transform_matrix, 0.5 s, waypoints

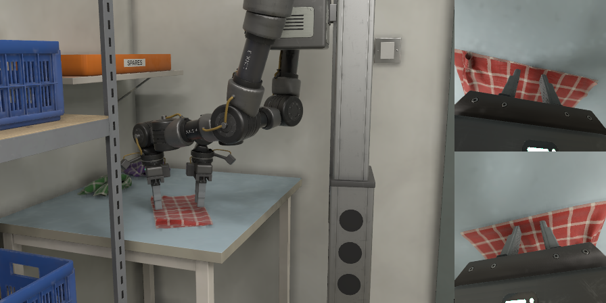R 322 17 807, 8 3 -100, -39 92 0, 40. L 437 66 808, -7 -4 -100, 39 -92 0, 40. Base. Camera -79 1489 1236, 21 -96 -18, -98 -21 -1
right matrix: -0.918 -0.389 0.077 0.322 -0.387 0.921 0.031 0.017 -0.083 -0.001 -0.997 0.807; gripper: 0.040
left matrix: 0.916 0.395 -0.073 0.437 0.393 -0.919 -0.035 0.066 -0.081 0.004 -0.997 0.808; gripper: 0.040
base: 0.000 0.000 0.000

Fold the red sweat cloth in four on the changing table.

right matrix: -0.918 -0.389 0.078 0.323 -0.388 0.921 0.032 0.018 -0.085 -0.001 -0.996 0.791
left matrix: 0.916 0.394 -0.071 0.436 0.393 -0.919 -0.036 0.067 -0.079 0.005 -0.997 0.792
